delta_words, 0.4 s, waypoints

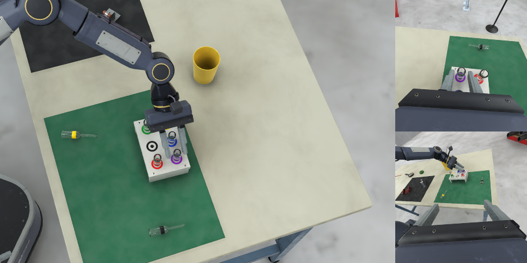R -327 1307 310, 64 56 52, 52 18 -84, 110. L 59 1508 572, 22 68 -70, -95 0 -31, 32. Camera 1597, 7 92 38, 100 -8 0

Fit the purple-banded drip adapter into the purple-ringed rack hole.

R right 0 L left 12 up 64 away 2 close 1
